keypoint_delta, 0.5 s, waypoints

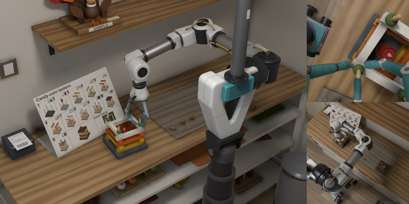R -65 1332 1756, 0 100 0, -54 0 84, 30, tips 0 -22 199, 19 11 199, -19 10 199. Base. Camera 1482, 0 57 82, 100 0 0

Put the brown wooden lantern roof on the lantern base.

R534411529500500496500499507t500498500i502501500m498502500 B500500500
